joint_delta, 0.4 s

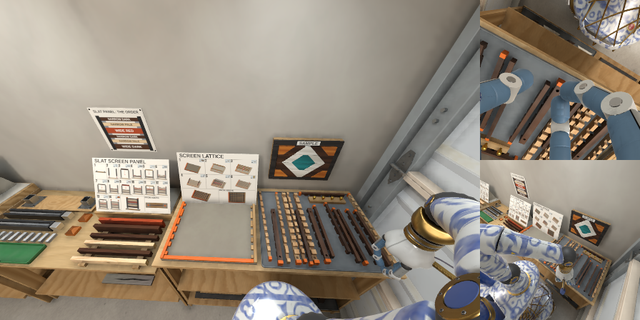R joints 7 -9 -45 125 -8 62 -137, 229 -252 234, 0 -1 -100, 0 100 -1, 19, tips 0 -35 146, 8 4 147, -7 4 147. Torso joints 509. Base. Camera 26 154 748, 80 3 -60, 4 -100 0

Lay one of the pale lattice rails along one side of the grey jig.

R459639550392521478581499t500500500i499500500m500500500 B500500500
